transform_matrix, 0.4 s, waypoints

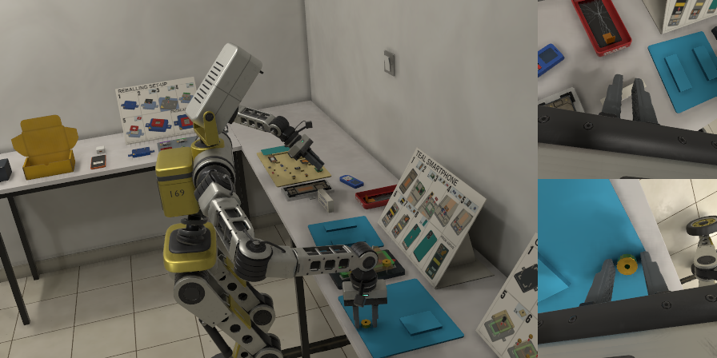R 406 -458 799, 0 -1 -100, -99 15 0, 36. L 425 277 948, 63 -33 -70, -47 -88 0, 14. Base. Camera 120 -1704 1835, 5 91 -42, 99 -10 -10
right matrix: -0.146 -0.989 0.003 0.406 -0.989 0.146 -0.005 -0.458 0.005 -0.003 -1.000 0.799; gripper: 0.036
left matrix: 0.621 -0.469 0.628 0.425 -0.330 -0.883 -0.333 0.277 0.711 0.000 -0.704 0.948; gripper: 0.014
base: 0.000 0.000 0.000

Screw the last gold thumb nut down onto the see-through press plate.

right matrix: -0.146 -0.989 0.003 0.406 -0.989 0.146 -0.005 -0.458 0.005 -0.003 -1.000 0.800; gripper: 0.019
